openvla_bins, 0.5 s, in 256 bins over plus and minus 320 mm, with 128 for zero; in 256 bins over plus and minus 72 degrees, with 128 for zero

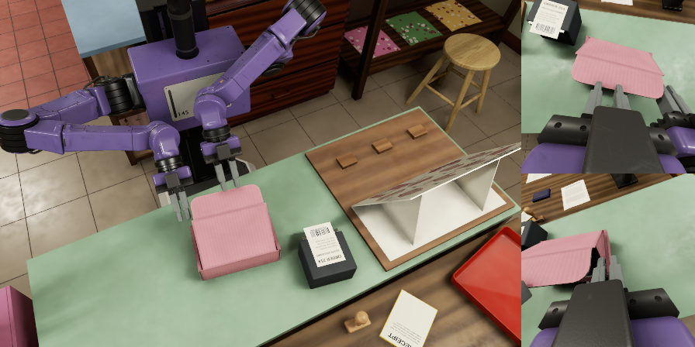R -200 109 1028, 27 96 6, -95 27 -15, 10. L -80 28 1034, 21 94 27, -95 27 -19, 24. Base. Camera 1031, -1 -58 -82

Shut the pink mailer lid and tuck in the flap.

136 146 101 165 85 109 0 128 128 128 128 128 128 64 128 128 128
